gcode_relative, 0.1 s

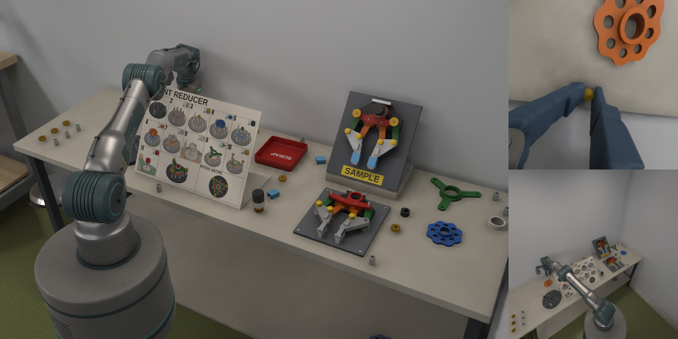R 699 429 869, 1 25 -97, -20 95 24, 15. Base. Camera -472 -1033 1911, 59 56 -59, 66 -75 -5

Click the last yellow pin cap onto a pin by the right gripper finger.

G91 G1 X0.0 Y-5.2 Z16.7 A0.0 B0.0 C0.0 S11.3
